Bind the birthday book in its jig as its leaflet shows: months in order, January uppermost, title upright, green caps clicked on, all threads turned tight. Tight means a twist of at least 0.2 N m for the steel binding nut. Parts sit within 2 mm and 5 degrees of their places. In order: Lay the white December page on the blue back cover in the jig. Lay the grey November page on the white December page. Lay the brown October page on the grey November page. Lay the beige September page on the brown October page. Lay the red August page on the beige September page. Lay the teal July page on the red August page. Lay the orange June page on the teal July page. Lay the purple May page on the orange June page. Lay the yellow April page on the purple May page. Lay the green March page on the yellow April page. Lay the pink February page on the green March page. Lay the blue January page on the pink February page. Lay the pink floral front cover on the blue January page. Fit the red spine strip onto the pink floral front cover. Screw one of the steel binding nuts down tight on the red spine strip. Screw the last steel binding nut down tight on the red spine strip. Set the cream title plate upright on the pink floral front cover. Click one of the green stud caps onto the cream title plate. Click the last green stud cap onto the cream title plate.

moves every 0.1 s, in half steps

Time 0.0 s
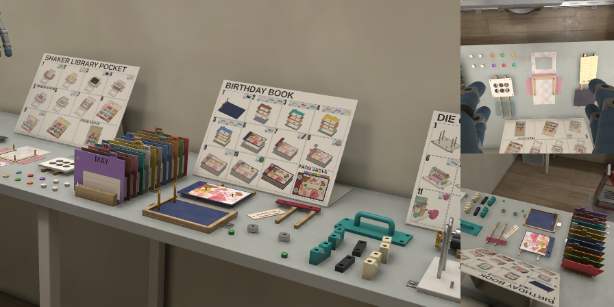C515 R336553675500600499413500550126t518426647i518574647m482574647r482426647e328459587

hold
B500498497
B500493489
B500485478
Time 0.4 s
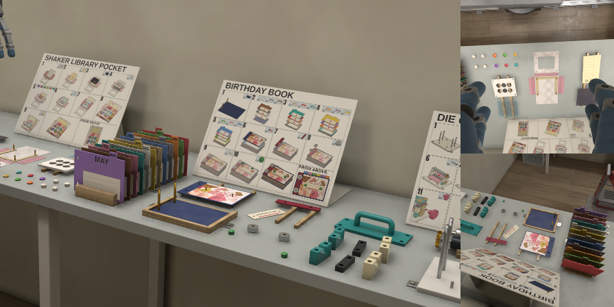C515 R339553674500600499414501551126t518426647i518574647m482574647r482426647e329459586

B500477467
B501470457
B503464448
B505458439
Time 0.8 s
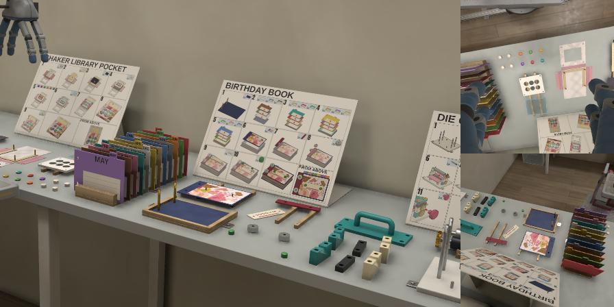C515 R371553659500600499422500563126t518426647i518574647m482574647r482426647e346459576

B506452432
B509448427
B514445423
B517444420
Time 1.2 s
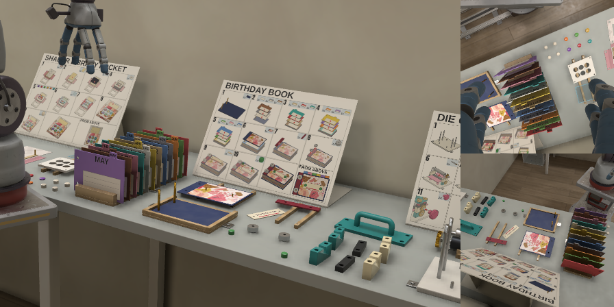C515 R418553631500600499438500578126t518426647i518574647m482574647r482426647e374459555

B520444418
B524447419
B526450421
B527454425
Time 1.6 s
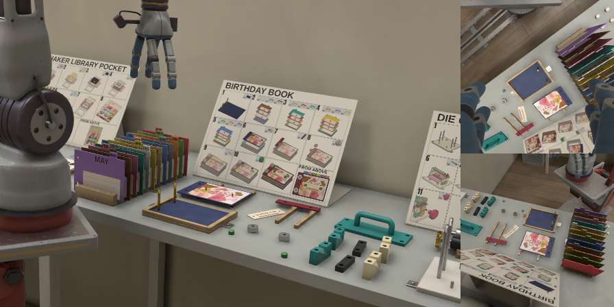C515 R464553594500600500458500591126t518426647i518574647m482574647r482426647e403459530

B528459430
B527465437
B524471445
B521477454
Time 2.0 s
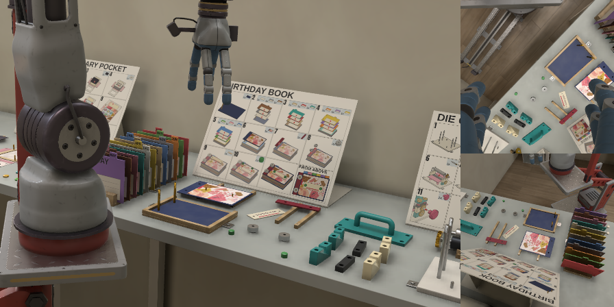C515 R492553566499600500473500596126t518426647i518574647m482574647r482426647e424459509

B517483463
B513488474
B507493485
hold
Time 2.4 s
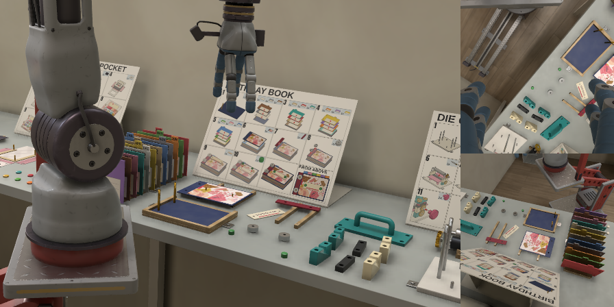C515 R504553550499600500481500598126t518426647i518574647m482574647r482426647e432459500

hold
hold
hold
hold
R482528534502504525500t500503500i500497500m500497500r500503500
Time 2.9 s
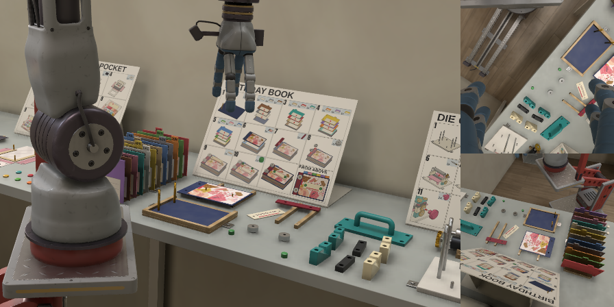C515 R504553551500600500481500598126t518426647i518574647m482574647r482426647e431459500

R465554570504510548500t500506500i500494500m500494500r500506500
R460566587506512559500t500509500i500491500m500491500r500509500
R456560585506512559500t500510500i500490500m500490500r500510500
R458560588507514560500t500509500i500490500m500490500r500510500
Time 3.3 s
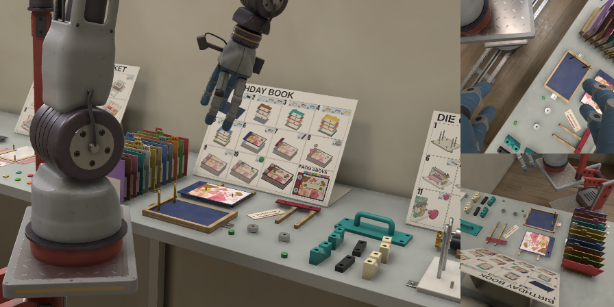C515 R495564567463593504491492599113t518436647i518564647m482564647r482436647e452460515

R459556590507516560500t500507500i500489500m500489500r500511500
R461554589507518560500t500506500i500489500m500489500r500511500
R467552590508520558500t500505500i500489500m500489500r500511500
R471552589508522558500t500506500i500489500m500489500r500511500
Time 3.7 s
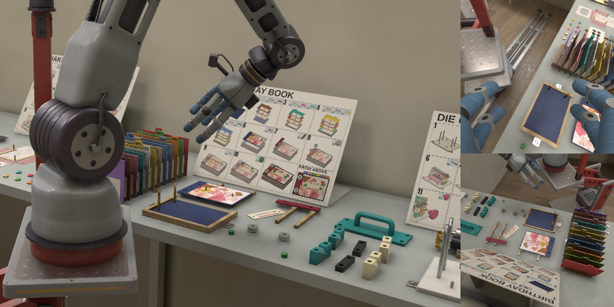C515 R486575586429569514508487599091t518444647i518551647m482551647r482449647e475469534

R474552590508524558500t500507500i500489500m500489500r500511500
R481556590508526558500t500508500i500489500m500489500r500511500
R486558589508528555500t500509500i500489500m500489500r500511500
R493564587507530553500t500509500i500488500m500488500r500512500
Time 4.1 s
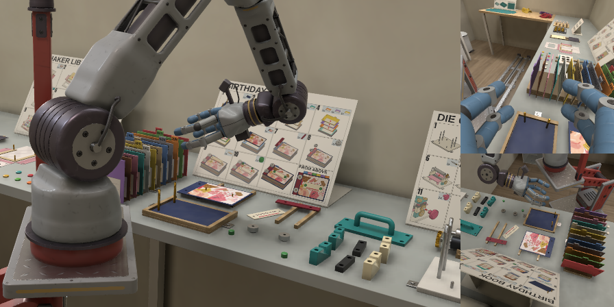C515 R481585606412535531530490595069t518454647i518539647m482539647r482461647e494487551

R494566581505530550500t500509500i500488500m500488500r500512500
R489566570505526540500t500508500i500488500m500488500r500512500
R478562556505520528500t500509500i500488500m500488500r500512500
R466556542503512515500t500510500i500488500m500488500r500512500
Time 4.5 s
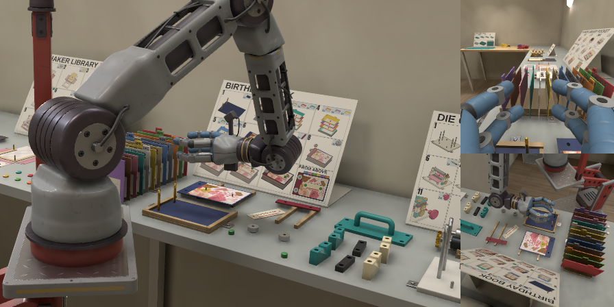C515 R479597621412508547547499588045t518464647i518525647m482525647r482475647e505507565

R456550532t500511500i500488500m500488500r500512500
R451546528t500511499i500494499m500494499r500506499
R456544525t500511499i500494499m500494499r500506499
R471528515t500512500
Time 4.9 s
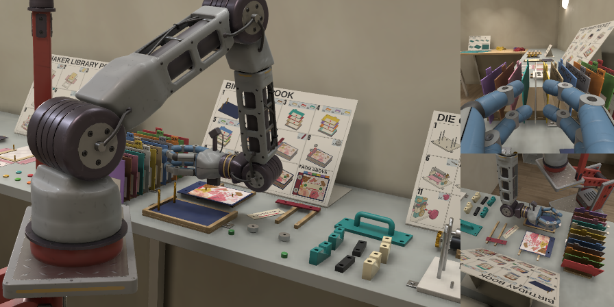C515 R469608628413505549549499587021t518478646i518515647m482515647r482486647e503516574

Rt500506500i500499500m500499500r500501500
Rt500507497i500487495m500487495r500513495
Rt500501500i500499500m500499500r500501500
Rt500503501
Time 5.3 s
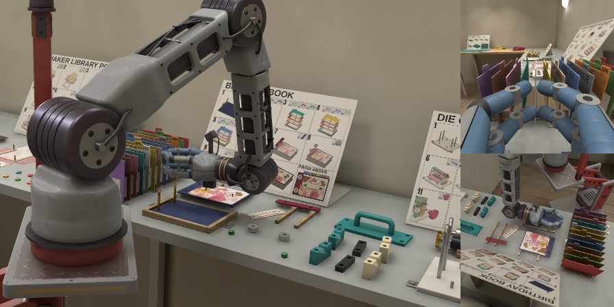C515 R468609628413505549549499587004t518487645i518507644m482507644r482493644e502516575

Rt500509497i500489495m500489495r500511495
Rt500499500i500503501m500502501r500498501
Rt500499500i500502501m500502501r500498501
Rt500498502i500507503m500505502r500495502
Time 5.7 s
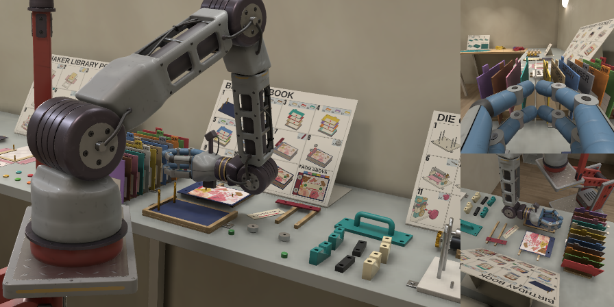C515 R468609628413506549549499587004t518488645i518508645m482509645r482491645e502516575

R497502502
R475506512499500503500
R451510524
R443510526499498503500
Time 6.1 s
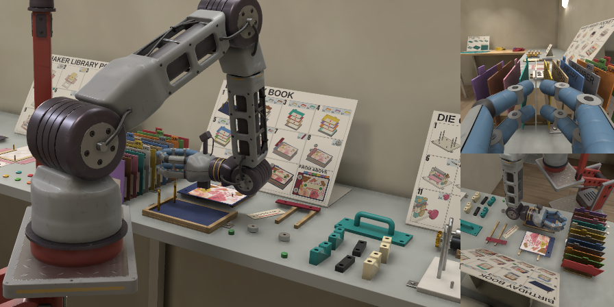C515 R463610631413505549549500587007t518489646i518511646m482511646r482489646e500517578

R452508522
R468506517498500501500
R481504511
R491502504
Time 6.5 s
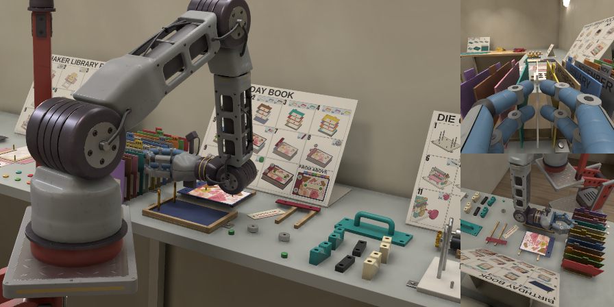C515 R455611634413504548549501587006t518489646i518511646m482511646r482489646e495518583

hold
hold
Ri500502501m500501501
hold
Rt500502500i500500501m500500501r500501500
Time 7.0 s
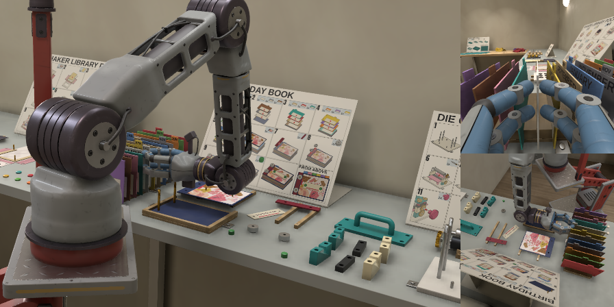C515 R455611634413504549549501587006t518489647i518511646m482511646r482489646e495518583

Rt500505500i500496500m500496500r500504500
Ri500495500m500495500
Rt500505500i500494500m500494500r500504500
R500498500t500500499i500499500m500498500r500502500
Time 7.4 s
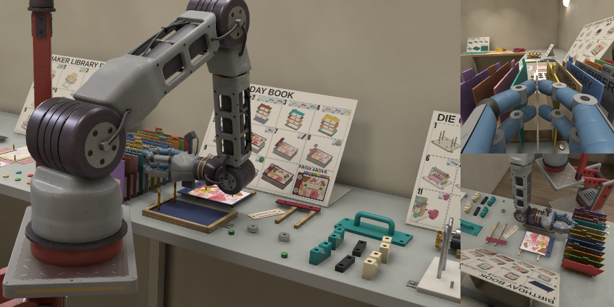C515 R455611634413504549549501587000t518492647i518508647m482508647r482491647e495518583

R502492499t500512494i500482491m500483491r500517492
R503484498t500524486i500467478m500467478r500532479
R514466493t500532479i500458466m500458466r500542467
R529448485t500530479m500459467r500540468
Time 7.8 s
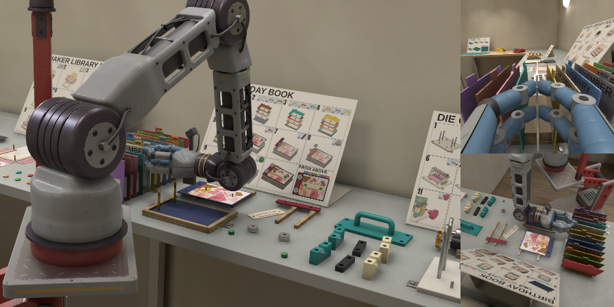C515 R456607634413504549549501587000t518494646i518506646m482506646r482494645e494515581

R550440474m500460468r500539469
R569444463t500529480
R582458457r500539470
R587474453
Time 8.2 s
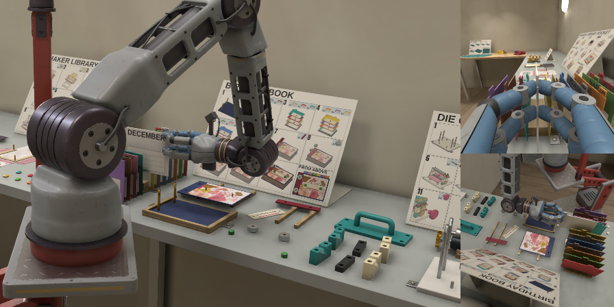C515 R467597628413504549549501587000t518495645i518506646m482506646r482494645e500507570

R592490450
R591498448
R584502453493500504500
R570502457482500510500
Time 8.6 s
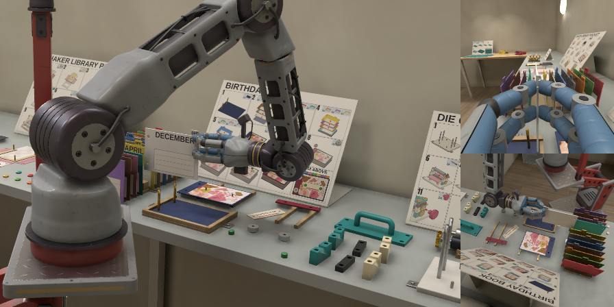C515 R488595616413504549549504587000t518495645i518506646m482506646r482494645e510508560

R550500466465502516500
R531500474450504522500
R519504478442506525500
R517510479439506527500
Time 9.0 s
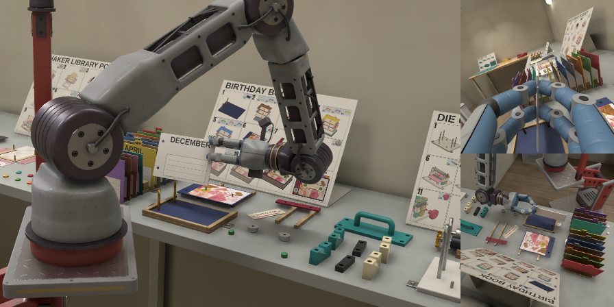C515 R496596610413508549548539579000t518495645i518506646m482506646r482494645e514508555

R517514479439506527500
R517518479439506527500
R517524479439506527500
R517528479439506527500
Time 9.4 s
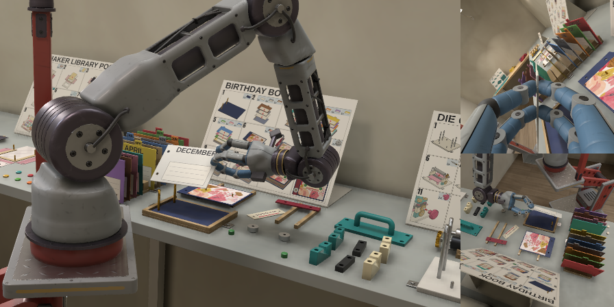C515 R500599605413512548539577550000t518495645i518506646m482506646r482494645e516509552

R517532479439506527500
R517536479439506527500
R517538479439506527500
R515538480442506525500
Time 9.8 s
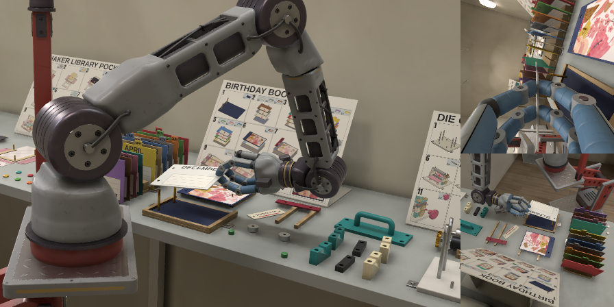C515 R504607600412516545522597508000t518495645i518506646m482506646r482494645e520514551

R509528489462504516500
R503518498
R500508500
hold
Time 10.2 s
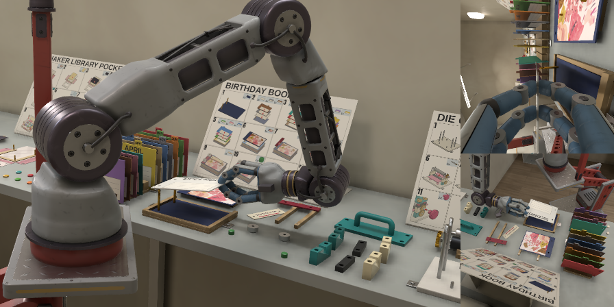C515 R505611599412517544515598492000t518495645i518506646m482506646r482494645e522517551

hold
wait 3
R498498501
hold
hold
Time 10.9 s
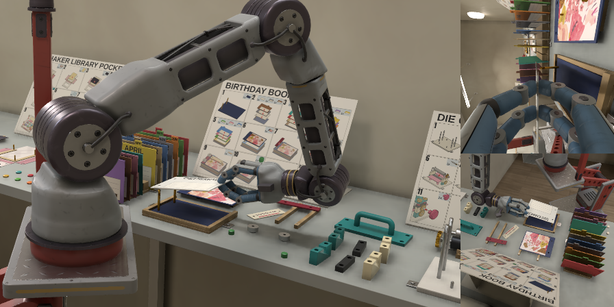C515 R505611599412518544516598492000t518495645i518506646m482506646r482494645e522517551

hold
R501504502498502501500
R502508503498504501500
R502510503
R499508503500502500500
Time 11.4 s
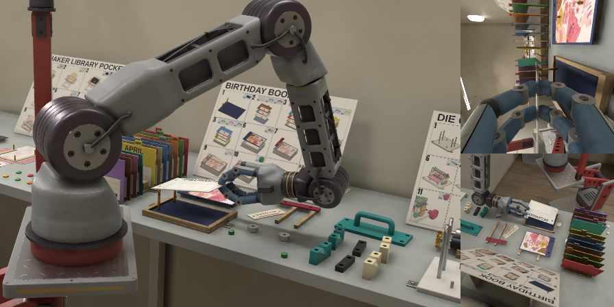C515 R505612600413518545515598491000t518495645i518506646m482506646r482494645e523518551

R499506503
R498504501
R498504501
R497504499
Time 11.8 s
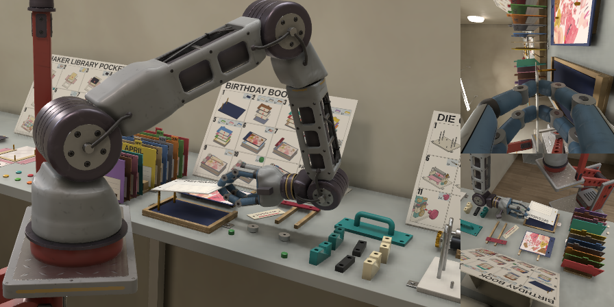C515 R505614600413518546515598491000t518495645i518506646m482506646r482494645e523518551

hold
R499502498
R501504497
R502506499
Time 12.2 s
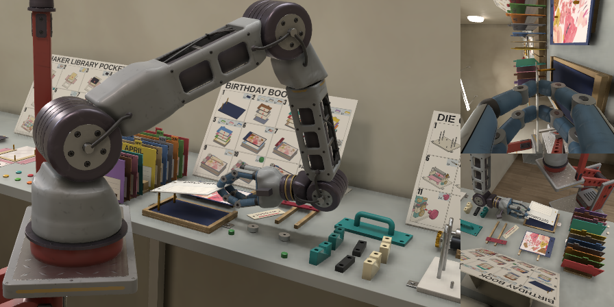C515 R505614600413518546515598491000t518495645i518506646m482506646r482494645e523519551

R500516500497500495500
R498526501494500492500t500528481i500458466
R497532502493500490500
R497532502495500489500
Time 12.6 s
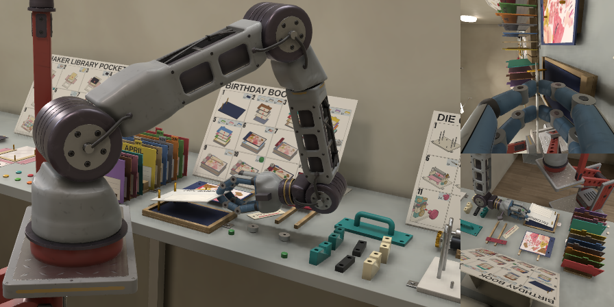C515 R504619600414523545520597488000t518495645i518506646m482506646r482494645e523520552

R497518499
hold
hold
hold
Rt500515492i500476486m500477487r500522488
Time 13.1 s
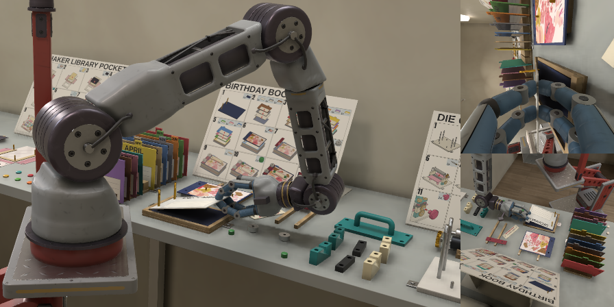C515 R504622600415526545522597487000t518495645i518506646m482506646r482494645e523520552

Rt500501500i500499500m500499500r500501500
Rt500499500i500501500m500501500r500499500
hold
Rt500500499i500500499m500500499r500500499
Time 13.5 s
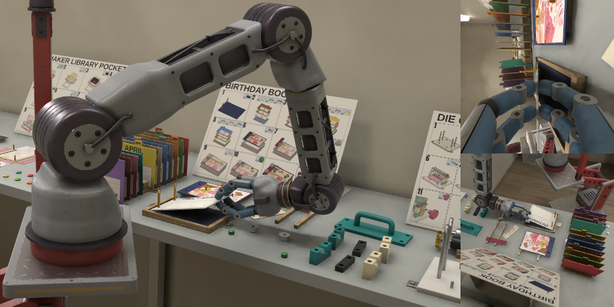C515 R504622600415526545523597487000t518493646i518509647m482508647r482492646e523520552

Rt500500499r500500499
Rt500498499i500501499m500501499r500499499
hold
R513500491i500501500r500499500
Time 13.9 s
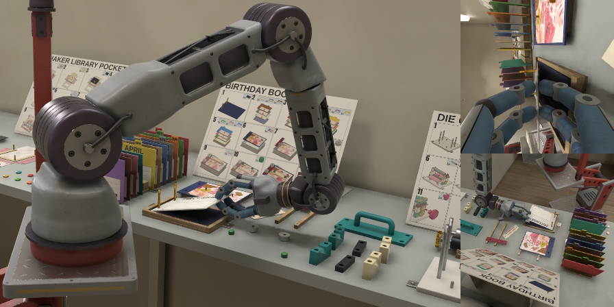C515 R504622600415526545522597487003t518491645i518509646m482509646r482491645e523520552

R534498475
R541490468t500501500r500500501
R534478475i500501500m500501500
R516462502513498494500t500499501m500501501r500499501
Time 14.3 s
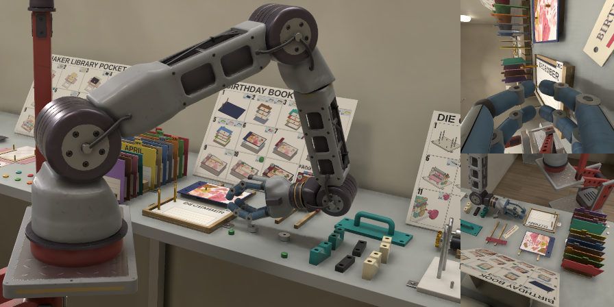C515 R511619595415526545523597487003t518491645i518510646m482510645r482491646e525520547

R496448537538494484500t500498501m500502501
R479444562558490478500r500498501
R476448572563490475500i500501501
R473456574561490476500
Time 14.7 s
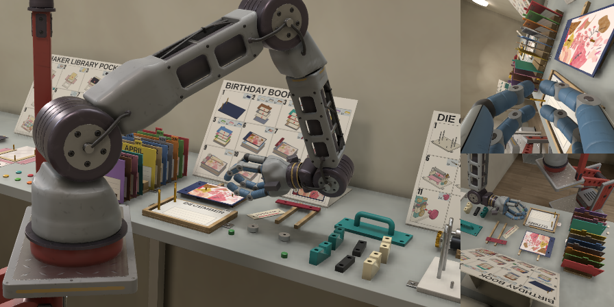C515 R509610603415523548534593516006t518489646i518511646m482511646r482489646e520514551

R468466577561490476500
R462480579561490476500
R457490582560492479500
R453500585559492480500
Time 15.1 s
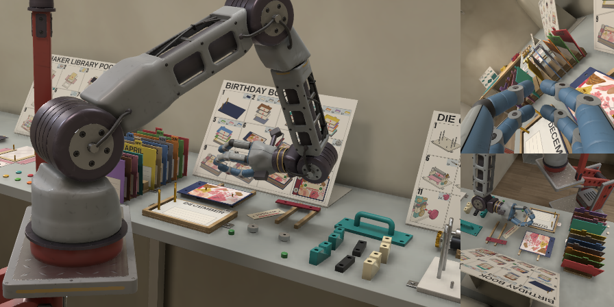C515 R501603622415515551547564560007t518489646i518512647m482511646r482489647e514514561

R452508586558492478500
R449514585556492476500
R447516586555492477500
R442520578551494480500
